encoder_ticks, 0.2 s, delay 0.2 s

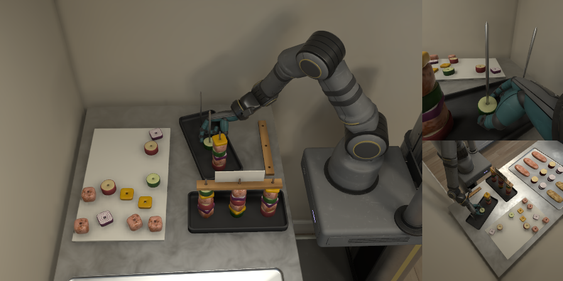R joints 13 29 -31 129 109 56 -87, 448 -137 21, 33 60 -73, 88 -47 1, 26, tips 13 12 104, 13 65 106, 6 37 54. Torso joints 532. Base. Camera 486 774 1055, -3 -66 -75, -100 3 1
2191,2382,1696,3512,3283,2680,1054,26,13,12,104,13,65,106,6,37,54,532,0,0,2048

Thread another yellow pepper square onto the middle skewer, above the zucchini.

2152,2203,1645,3486,3034,2628,1261,33,13,7,104,13,71,106,6,36,62,532,0,0,2048
